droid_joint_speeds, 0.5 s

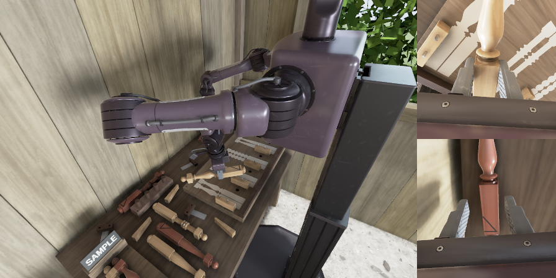R joints 74 30 -97 50 -65 -3 12, 611 -275 881, 8 1 -100, -99 -14 -8, 47. L joints 91 37 -124 128 -52 -18 30, 295 90 931, 0 -17 -99, 62 -78 13, 29. Torso joints 846. Base. Camera -32 596 1546, 48 -65 -59, -83 -56 -6

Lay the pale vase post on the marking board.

[-0.05, -0.07, -0.02, -0.12, 0.05, 0.01, -0.02, 0.57, -0.17, -0.29, -0.15, -0.13, -0.14, -0.21, -0.99, 1.00, -0.001, 0.000, 0.000, 0.000]
